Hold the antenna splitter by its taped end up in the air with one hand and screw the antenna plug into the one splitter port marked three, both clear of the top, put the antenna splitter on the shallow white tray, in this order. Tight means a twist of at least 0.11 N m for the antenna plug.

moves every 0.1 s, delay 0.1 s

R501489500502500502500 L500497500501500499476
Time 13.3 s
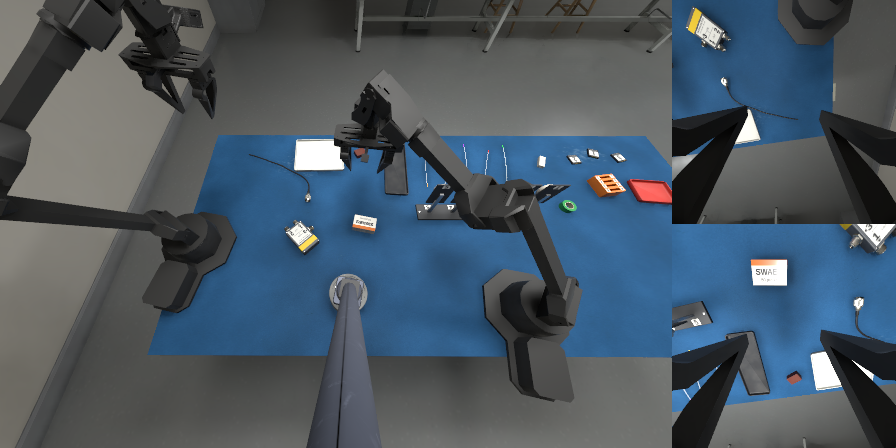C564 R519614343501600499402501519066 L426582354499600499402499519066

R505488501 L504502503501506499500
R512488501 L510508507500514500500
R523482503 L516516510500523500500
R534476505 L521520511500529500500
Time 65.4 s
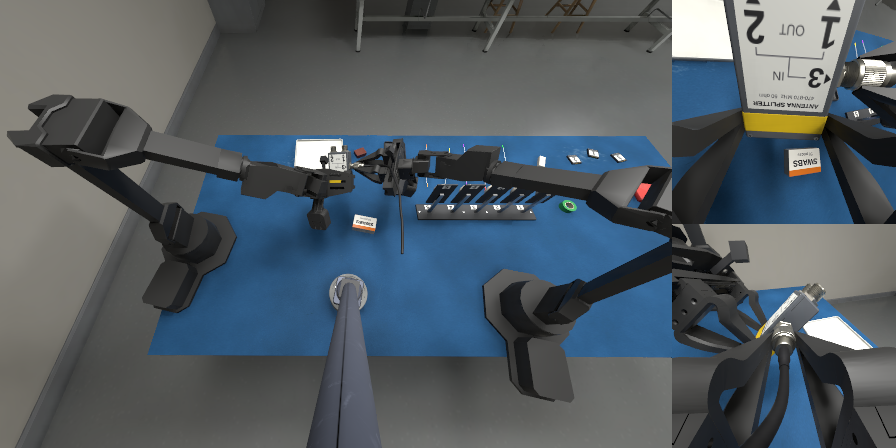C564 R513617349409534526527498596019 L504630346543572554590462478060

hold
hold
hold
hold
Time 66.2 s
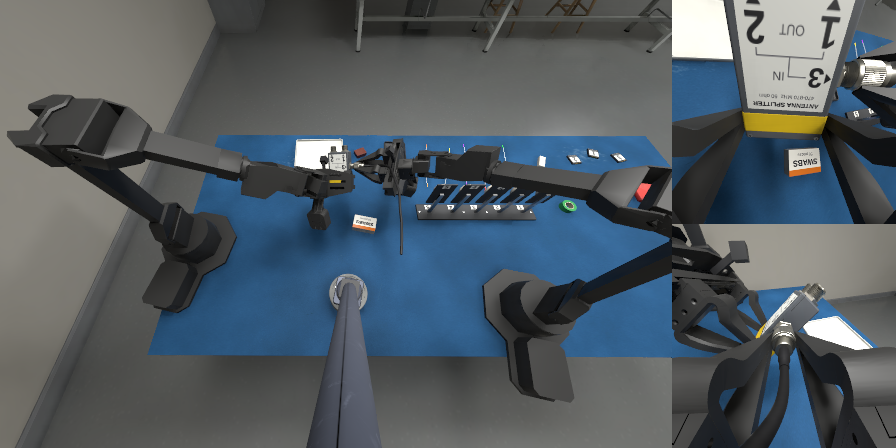C564 R513617349409533526527498596025 L504630346543573553590462478060

R498480500505499503500
R498481499511497501500
R498481499527491496500
R498481499543485491500
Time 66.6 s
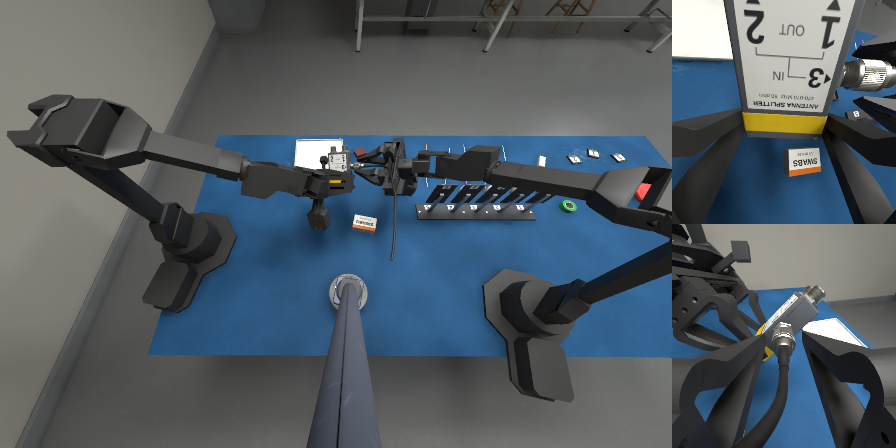C564 R513616349409533526521481596033 L504630346543573553590462478060

R498481499554481488500
R498481499559480487500
R498480500560480487500
R498481500560480486500
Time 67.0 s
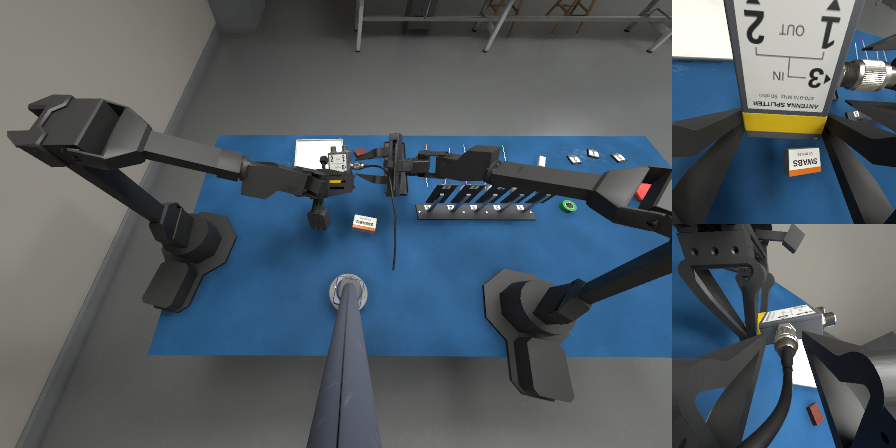C564 R513616349409533526494429570033 L504630346543573553590462478060

R498481500560480486500
R498481500560480486500
R498481500561480486500
R498481500561480486500
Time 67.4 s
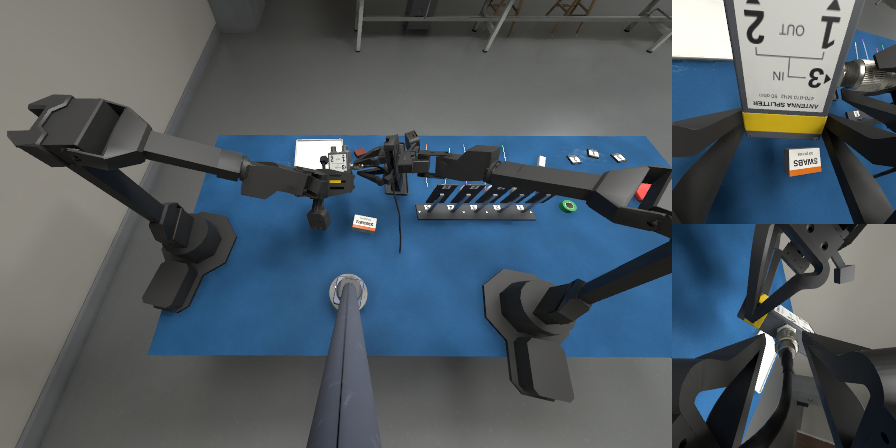C564 R513616349409533526465406496033 L504630346543573553590462478060

R498481500561480486500
R498481500560480486500
R498481500560480486500
R498481500560480486500
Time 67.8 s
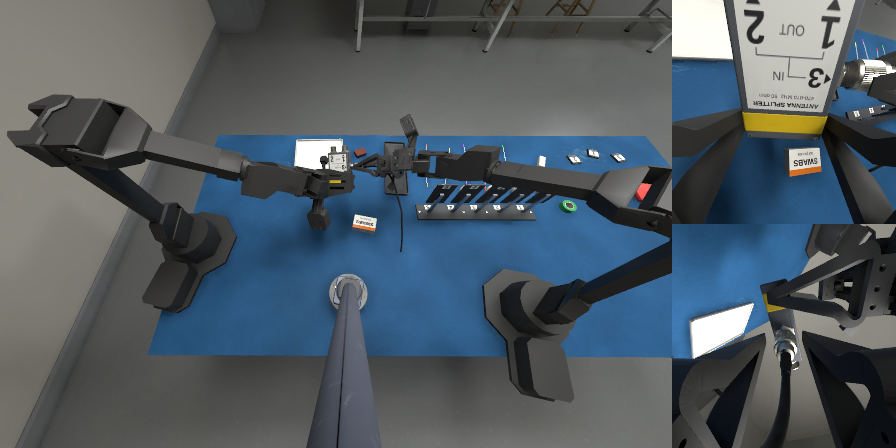C564 R513616349409533526458435437033 L504630346543573553590462478060

R498481500561480486500
R498481500561480486500
R498481501560480486500
R499481501560480486500
